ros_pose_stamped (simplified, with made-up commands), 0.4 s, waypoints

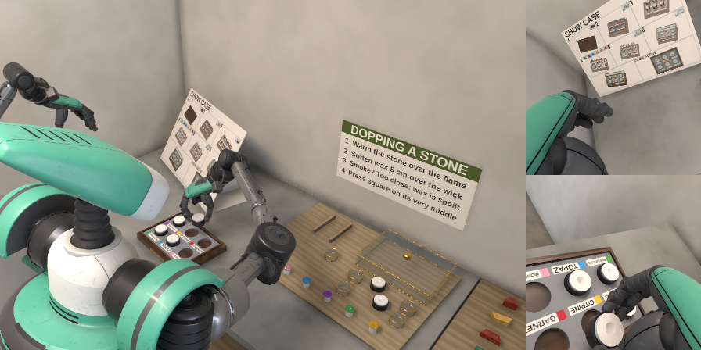R 474 152 93, -1 0 -100, -43 90 0, 33, tips 15 22 125, 24 70 126, 6 70 125, -11 43 56, -22 42 51. L 331 463 324, 0 0 -100, -100 0 0, 96, tips 15 12 123, 21 -106 124, 4 -106 125, -13 -107 122, -28 -104 102. Base. Camera -309 -637 932, 69 49 -53, 59 -81 1
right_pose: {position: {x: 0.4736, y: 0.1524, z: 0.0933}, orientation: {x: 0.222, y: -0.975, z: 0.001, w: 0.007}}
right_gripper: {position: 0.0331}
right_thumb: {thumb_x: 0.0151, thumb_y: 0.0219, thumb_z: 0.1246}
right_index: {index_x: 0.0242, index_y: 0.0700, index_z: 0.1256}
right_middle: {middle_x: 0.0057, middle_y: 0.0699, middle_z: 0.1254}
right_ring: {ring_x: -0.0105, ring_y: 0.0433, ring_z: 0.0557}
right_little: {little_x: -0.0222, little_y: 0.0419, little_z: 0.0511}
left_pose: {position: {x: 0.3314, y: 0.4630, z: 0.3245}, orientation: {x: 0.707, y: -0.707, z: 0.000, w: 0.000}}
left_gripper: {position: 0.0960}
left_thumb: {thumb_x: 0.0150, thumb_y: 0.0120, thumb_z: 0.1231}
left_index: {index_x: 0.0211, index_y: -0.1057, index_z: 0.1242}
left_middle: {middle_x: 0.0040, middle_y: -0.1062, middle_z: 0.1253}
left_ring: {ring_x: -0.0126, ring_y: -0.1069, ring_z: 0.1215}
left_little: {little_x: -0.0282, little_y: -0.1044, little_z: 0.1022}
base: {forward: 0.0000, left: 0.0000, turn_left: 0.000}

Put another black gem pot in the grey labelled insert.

right_pose: {position: {x: 0.4667, y: 0.1790, z: 0.0711}, orientation: {x: 0.222, y: -0.975, z: 0.000, w: 0.003}}
right_gripper: {position: 0.0183}
right_thumb: {thumb_x: 0.0161, thumb_y: 0.0369, thumb_z: 0.1215}
right_index: {index_x: 0.0231, index_y: 0.0617, index_z: 0.1237}
right_middle: {middle_x: 0.0056, middle_y: 0.0633, middle_z: 0.1234}
right_ring: {ring_x: -0.0103, ring_y: 0.0428, ring_z: 0.0556}
right_little: {little_x: -0.0214, little_y: 0.0410, little_z: 0.0508}
left_pose: {position: {x: 0.3315, y: 0.4626, z: 0.3246}, orientation: {x: 0.707, y: -0.707, z: 0.001, w: 0.000}}
base: {forward: 0.0000, left: -0.0002, turn_left: 0.000}
